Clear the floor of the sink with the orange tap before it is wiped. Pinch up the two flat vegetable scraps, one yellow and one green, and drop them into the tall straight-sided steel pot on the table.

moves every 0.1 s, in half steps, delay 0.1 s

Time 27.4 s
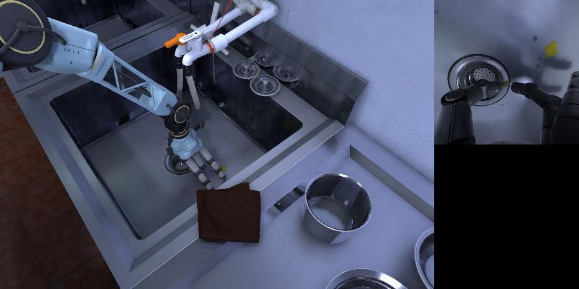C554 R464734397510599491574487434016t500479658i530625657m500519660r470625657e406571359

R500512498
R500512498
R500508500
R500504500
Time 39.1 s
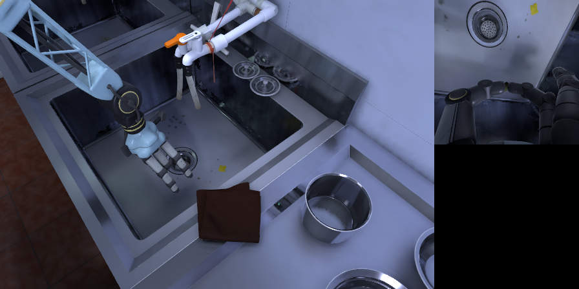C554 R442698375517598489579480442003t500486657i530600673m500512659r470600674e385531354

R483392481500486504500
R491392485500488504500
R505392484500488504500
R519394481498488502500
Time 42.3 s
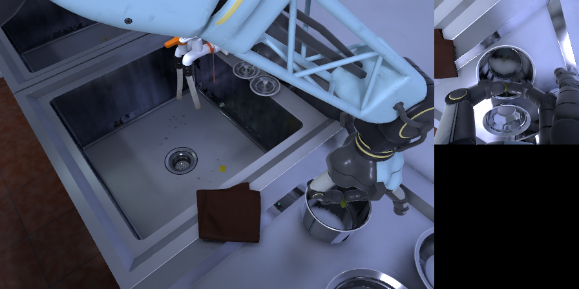C554 R553643320503600500600497505002t500485658i530604672m500511659r470603672e459508291

R500500500i500503498r500503498
R500498500t500501500i500499501m500499500r500498501
R500494500t500499500i500496502m500501500r500496502
R500492500
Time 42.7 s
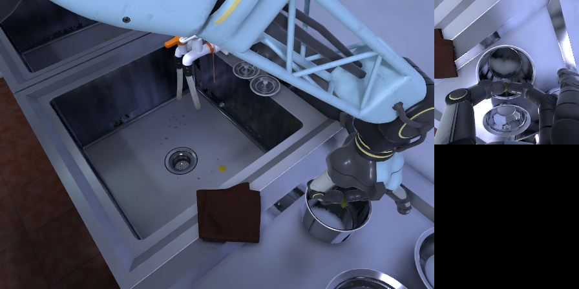C554 R553642320503600500600497505002t500486658i530607670m500511659r470606670e459508291

R500488500t500498500m500501500
R500484500t500498500i500502499m500502500r500501499
R496478502500498500500t500495500i500511493m500506501r500510494
R477472508500494500500t500492500i500514490m500510501r500512493
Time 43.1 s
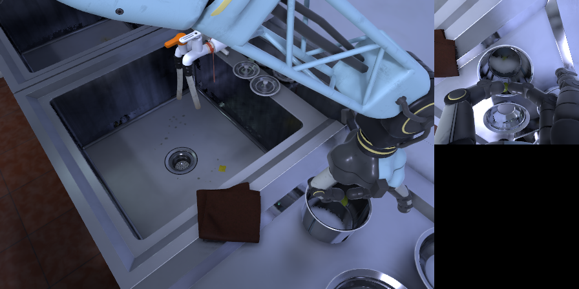C554 R553640320503600500600497505006t500484658i530605671m500513659r470605670e458507291

R457468517500488500500t500490500i500514490m500511501r500511493
R432468527500482500500i500510492r500510492
R415470534500480502500i500507495r500509493
R403476537500478502500i500504497
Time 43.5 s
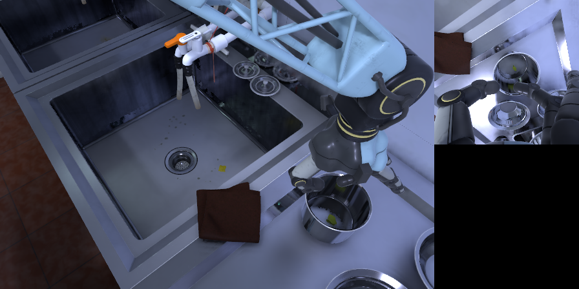C554 R542633324503600501599496515026t500474658i530621660m500524660r470619661e452499290

R401484537500476502500
R397494539500476502500r500501499
R397502541500476502500
R399508539498476502500
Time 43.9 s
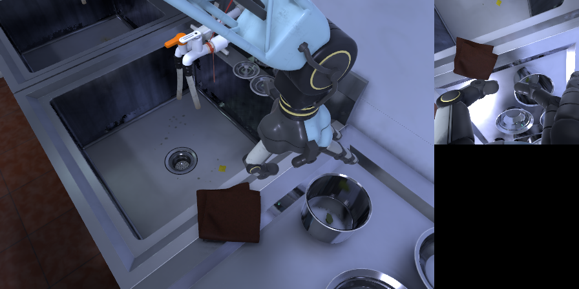C554 R521631332503600501595497531028t500473658i530625657m500524660r470624657e440489291

R399512539498478502500
R399514539500478502500
R399516537500476502500
R401520537500476502500
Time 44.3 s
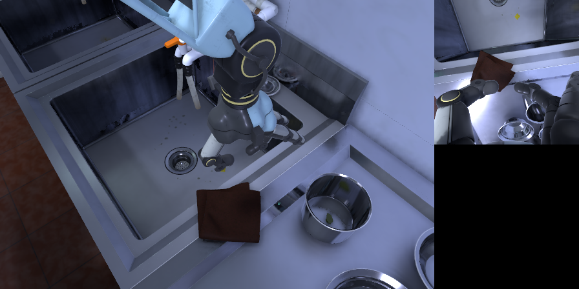C554 R499633340502600501588497547028t500473658i530624657m500524660r470625657e431483292

R403530539500478502500
R411544540500478502500
R417558538500476502500
R431574533498476502500
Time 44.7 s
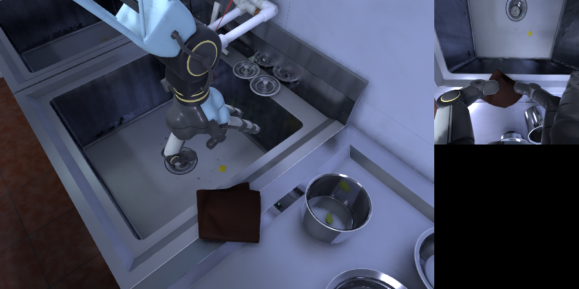C554 R479641348501600501579498562028t500473658i530624657m500524660r470625657e425482296

R446586528500476500500
R462596523500478500500
R477602518500478500500
R491606515500476500500
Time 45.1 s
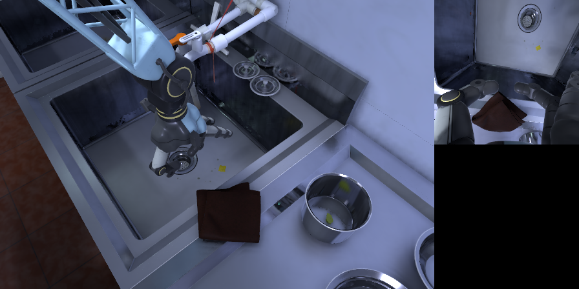C554 R469660354501600500567499574028t500473658i530624657m500524660r470625657e427490306

R501608514502476500500
R509608513502478500500
R513606517500478500500
R514604527500476500500
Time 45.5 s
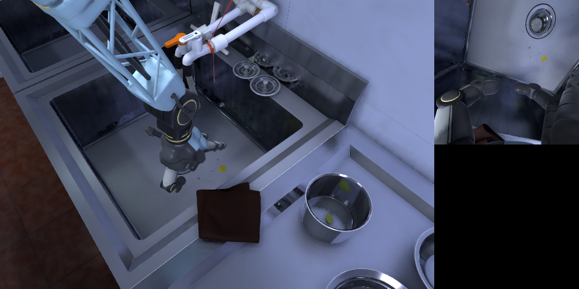C554 R469683357500600500553500585028t500473658i530624657m500524660r470625657e437506316

R520600535502476500500
R527594544502478500500
R532588552502478498500
R536580563500476498500
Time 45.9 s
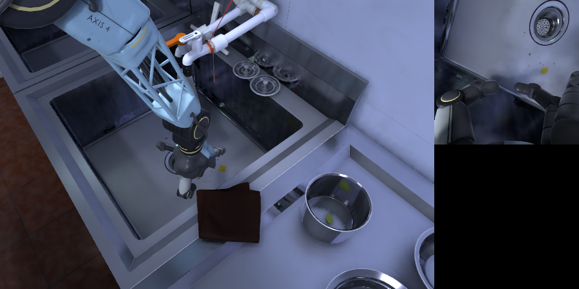C554 R474704365499600500538500593028t500473658i530624657m500524660r470625657e446527324

R541572569500476498500
R547562575502478498500
R547554579502480498500
R545544577502488498500
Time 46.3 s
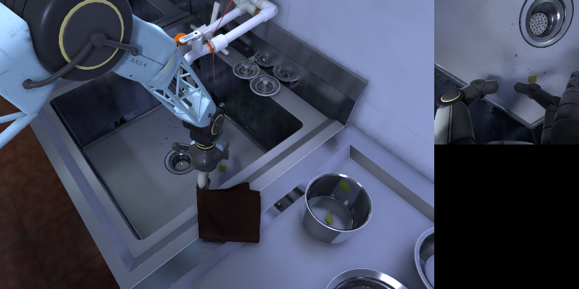C554 R482718380500600499522501598028t500473658i530624657m500524660r470625657e450547329

R541538571
R536528559
R525520544
R512508525
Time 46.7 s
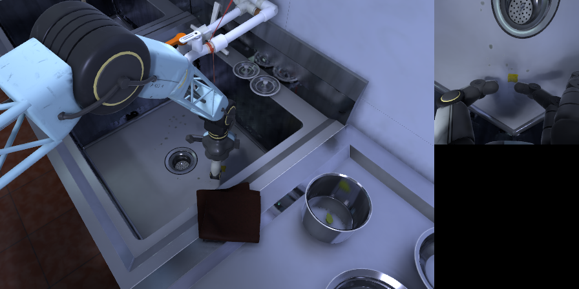C554 R490726394500600499518501598028t500473658i530624657m500525660r470625657e452565333

R503502508
hold
hold
R504514500500500500500
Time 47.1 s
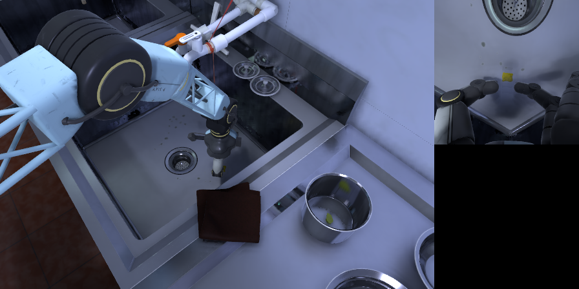C554 R491727396500600500518500598028t500473658i530624657m500524660r470625657e452568333

R506530502
R504538502
R502532502500500500500
R500526500
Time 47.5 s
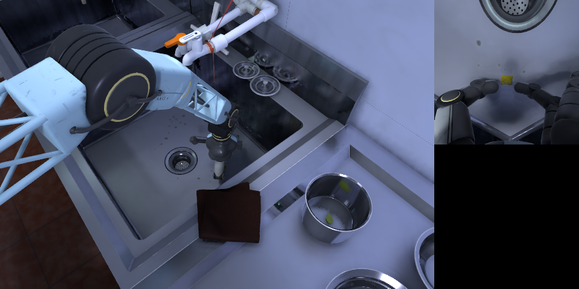C554 R492733396500600499518501598028t500473658i530624657m500524660r470625657e452574333

R500520500
R500510500
hold
hold
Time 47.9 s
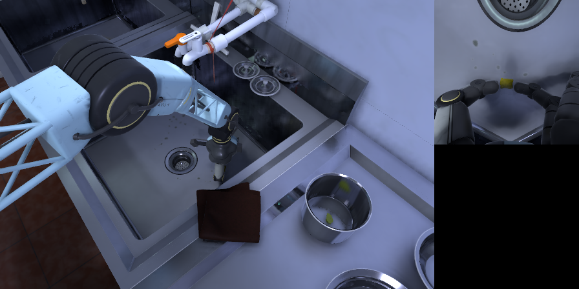C554 R492736396500600499518501598028t500473658i530624657m500524660r470625657e452578334

R498504494500506500500
R497502486500516500500m500501501
R494502477500526500500t500500501
R492502473500532500500
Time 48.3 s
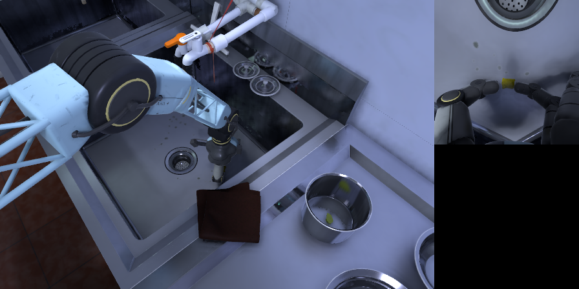C554 R491736395500600500526500597028t500473657i530624657m500524660r470625657e452577334

R492502475500534500500
R489502479500534500500
R489502481500536500500
R489502481500536500500
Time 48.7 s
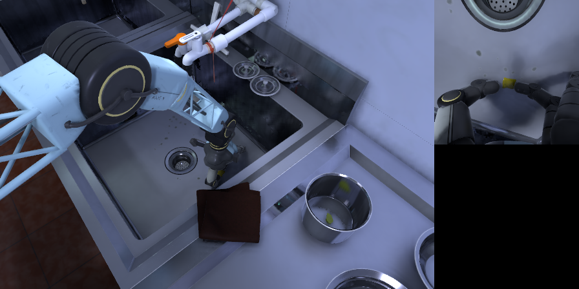C554 R490736390500600500548500588027t500474658i530624657m500525660r470625657e450573335

R487502483500534502500t500499501
R485502483500534502500
R485502485500536500500
R483502487498536500500t500498501m500500501
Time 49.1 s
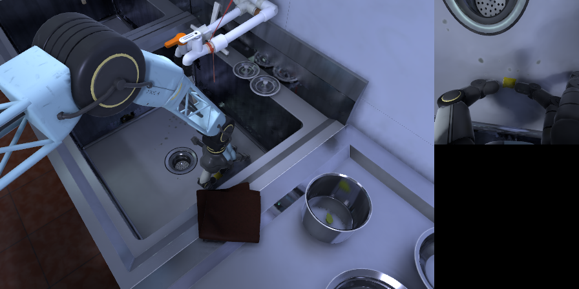C554 R487735387500600500569500572028t500474658i530624657m500525660r470625657e449570336

R485502487498534500500
R485502489500532500500
R491502491500520500500
R496502496
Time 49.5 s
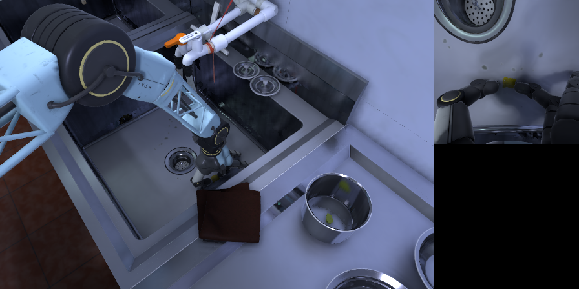C554 R484735385500600500584500554028t500473658i530624657m500525660r470625657e445568338

hold
hold
R492504495500512500500
R486504495500526500500
R482504495500532500500
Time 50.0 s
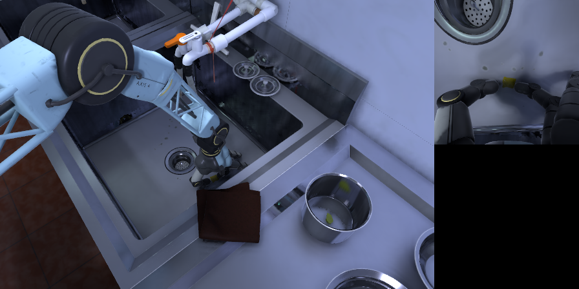C554 R484735385500600500586500551028t500473658i530624657m500524660r470625657e444567339

R480504495500534502500
R480504493500534502500
R482504495500534500500
R480504497500534500500m500501501
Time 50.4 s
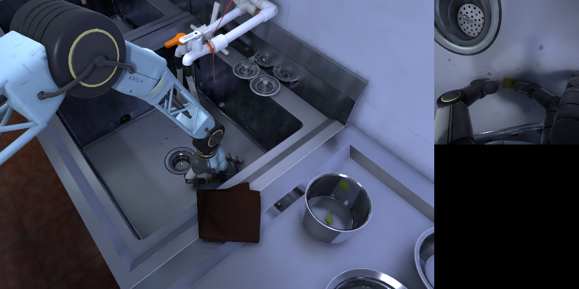C554 R480735384499600500596500529028t500473658i530624657m500524660r470625657e441566341

R480504499500536500500
R482504499500536500500
R482504499500534500500
R480504501500534500500
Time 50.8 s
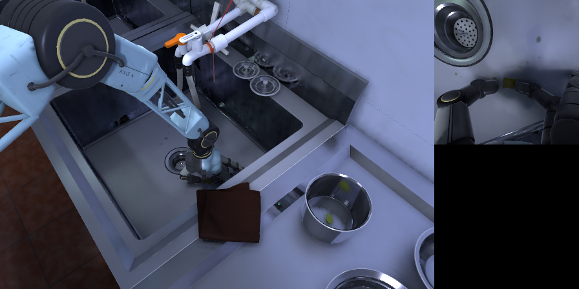C554 R477735384500600500600500504029t500473658i530624657m500525660r470625657e437565344

R482504501500536500500
R480504503500534502500
R482504505500530502500
R490504501500518500500
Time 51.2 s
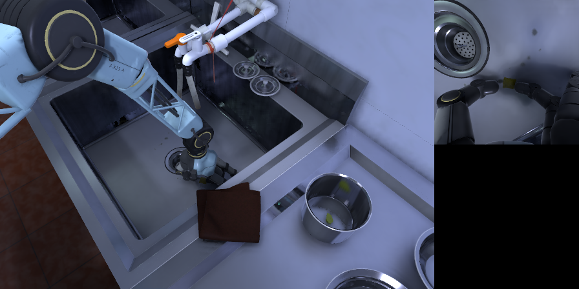C554 R473735384500600501598500479029t500473658i530624657m500525660r470625657e433564346

R494504500t500500501
Rt500500501m500500501
Rt500499500
Rt500499500
